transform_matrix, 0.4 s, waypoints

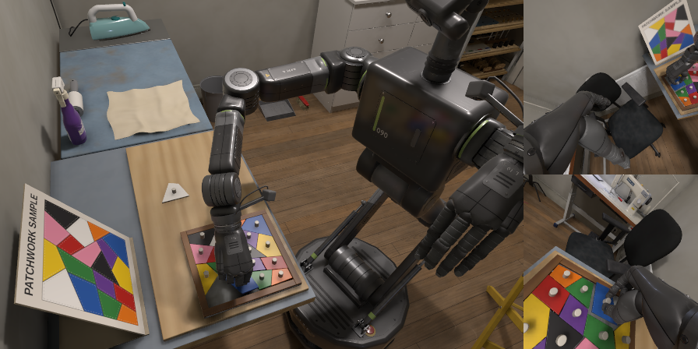R 562 3 52, 0 0 -100, 35 94 0, 1, tips 15 34 124, 16 56 126, 6 44 67, -10 41 59, -22 41 53. L 389 281 396, 0 0 -100, -100 0 0, 96, tips 15 12 123, 21 -106 124, 4 -106 125, -13 -107 122, -28 -104 102. Camera 810 354 819, -45 -55 -71, -80 60 5
right matrix: -0.938 0.346 0.001 0.562 0.346 0.938 0.004 0.003 0.001 0.004 -1.000 0.052; gripper: 0.001; thumb: 0.015 0.034 0.124; index: 0.016 0.056 0.126; middle: 0.006 0.044 0.067; ring: -0.010 0.041 0.059; little: -0.022 0.041 0.053
left matrix: 0.001 -1.000 0.001 0.389 -1.000 -0.001 0.002 0.281 -0.002 -0.001 -1.000 0.396; gripper: 0.096; thumb: 0.015 0.012 0.123; index: 0.021 -0.106 0.124; middle: 0.004 -0.106 0.125; ring: -0.013 -0.107 0.122; little: -0.028 -0.104 0.102

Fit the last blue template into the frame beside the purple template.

right matrix: -0.937 0.349 0.002 0.561 0.349 0.937 0.002 0.001 -0.001 0.003 -1.000 0.052; thumb: 0.016 0.040 0.123; index: 0.017 0.050 0.124; middle: 0.006 0.044 0.066; ring: -0.010 0.041 0.060; little: -0.021 0.040 0.054
left matrix: 0.001 -1.000 -0.002 0.390 -1.000 -0.001 0.001 0.282 -0.001 0.002 -1.000 0.396
